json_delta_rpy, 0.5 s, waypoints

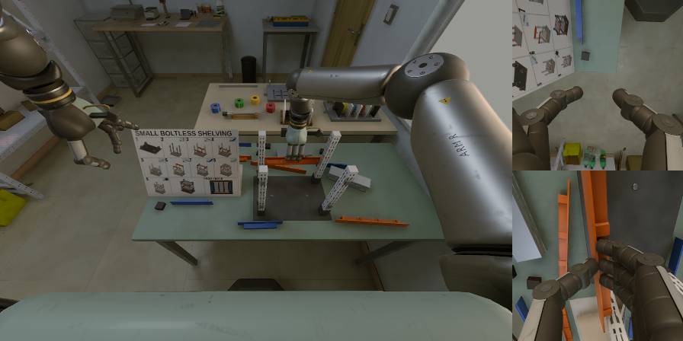R 631 -150 904, -12 -1 -99, -99 -1 12, 0, tips 0 -7 144, 23 7 146, 0 7 146, -23 7 146. L 433 370 1119, -1 0 -100, -100 5 1, 34, tips 0 27 145, 23 -102 129, 0 -25 146, -23 -101 131. Base. Head 0 52. Camera 132 2 1442, 62 0 -79, 0 -100 0

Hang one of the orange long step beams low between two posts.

{"right": {"position": {"x": -9.5, "y": -1.3, "z": -11.6}, "rotation": {"roll": -0.1, "pitch": 0.7, "yaw": 0.1}, "thumb": {"thumb_x": 0.0, "thumb_y": 28.5, "thumb_z": -17.3}, "index": {"index_x": 0.0, "index_y": -21.2, "index_z": -11.7}, "middle": {"middle_x": 0.0, "middle_y": -18.9, "middle_z": -10.2}, "ring": {"ring_x": 0.0, "ring_y": -20.6, "ring_z": -10.8}}, "left": {"position": {"x": -0.7, "y": -0.3, "z": 0.6}, "rotation": {"roll": -0.2, "pitch": -0.1, "yaw": 0.1}, "thumb": {"thumb_x": 0.0, "thumb_y": -0.8, "thumb_z": -0.1}, "index": {"index_x": 0.0, "index_y": 0.7, "index_z": 0.4}, "middle": {"middle_x": 0.0, "middle_y": -0.3, "middle_z": 0.1}, "ring": {"ring_x": 0.0, "ring_y": -2.5, "ring_z": -2.4}}, "base": {"forward": 0.6, "left": 0.2, "turn_left": 0.0}}
